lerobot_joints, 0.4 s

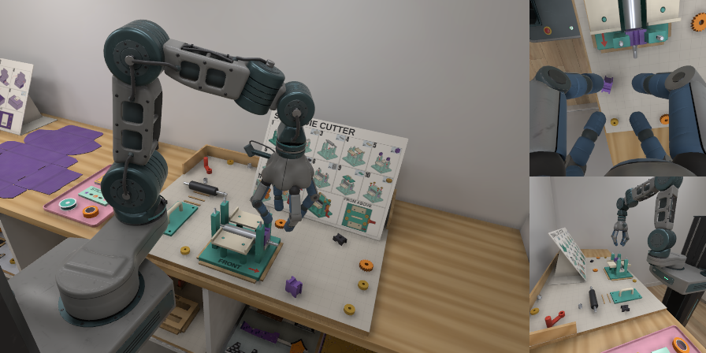R joints -11 77 1 112 -1 67 -14, 356 -258 209, 0 1 -100, 64 -77 0, 52, tips 0 -36 157, 36 0 157, 0 35 157, -35 0 157. Torso joints 579. Base. Camera -269 -471 711, 78 33 -52, 42 -91 5
{"j1.pos": -10.6, "j2.pos": 76.5, "j3.pos": 1.4, "j4.pos": 112.1, "j5.pos": -1.0, "j6.pos": 66.7, "j7.pos": -14.4, "grip.pos": 32, "thumb_x.pos": 0.0, "thumb_y.pos": -35.6, "thumb_z.pos": 157.2, "index_x.pos": 35.8, "index_y.pos": 0.0, "index_z.pos": 157.2, "middle_x.pos": 0.0, "middle_y.pos": 35.0, "middle_z.pos": 157.3, "ring_x.pos": -35.1, "ring_y.pos": 0.0, "ring_z.pos": 157.3, "t1.pos": 579.1, "forward.pos": 0.0, "left.pos": 0.0, "turn_left.pos": 0.0}

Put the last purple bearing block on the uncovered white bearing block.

{"j1.pos": -10.3, "j2.pos": 83.1, "j3.pos": 15.0, "j4.pos": 112.6, "j5.pos": -0.2, "j6.pos": 52.6, "j7.pos": -10.5, "grip.pos": 32, "thumb_x.pos": 0.0, "thumb_y.pos": -35.6, "thumb_z.pos": 157.2, "index_x.pos": 36.0, "index_y.pos": 0.0, "index_z.pos": 157.1, "middle_x.pos": 0.0, "middle_y.pos": 35.2, "middle_z.pos": 157.3, "ring_x.pos": -35.3, "ring_y.pos": 0.0, "ring_z.pos": 157.3, "t1.pos": 579.1, "forward.pos": 0.0, "left.pos": 0.0, "turn_left.pos": 0.0}
